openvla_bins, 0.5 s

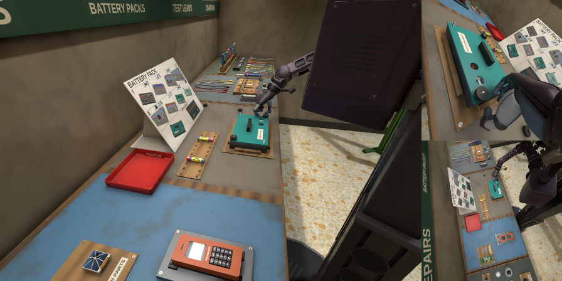R 239 -117 953, 1 84 54, -94 19 -29, 17, tips 14 19 90, 14 61 92, 5 36 63, -8 34 55, -18 33 50. Base. Camera 1266, -1 -84 -54

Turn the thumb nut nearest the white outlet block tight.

135 149 96 128 128 128 54 128 128 128 128 128 128 128 128 128 128 128 128 128 128 128 128 128 128
